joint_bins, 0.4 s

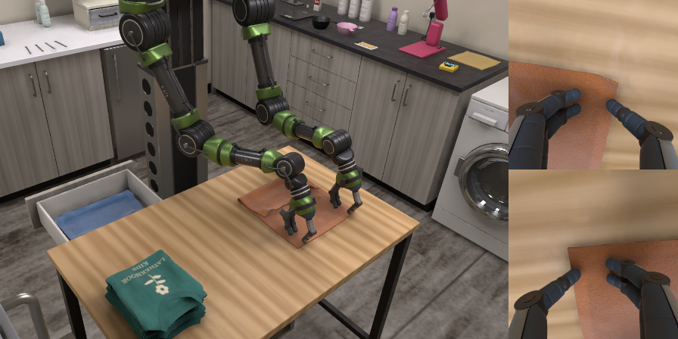R joints -19 23 76 -14 -62 -158, 650 -47 843, 0 0 -100, -100 0 0, 34, tips 0 -26 145, 12 25 146, -12 25 146. L joints -6 18 84 -7 -63 -169, 647 177 844, 0 0 -100, 100 7 0, 34, tips 0 26 145, 12 -25 146, -12 -24 147. Torso joints 637. Base. Camera 1386 -947 1851, -61 57 -56, 66 75 5

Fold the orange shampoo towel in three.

128 128 127 128 129 128 69 128 128 128 128 128 128 128 128 128 128 128 126 128 129 128 68 128 128 128 128 128 128 128 128 128 128 128 128 128
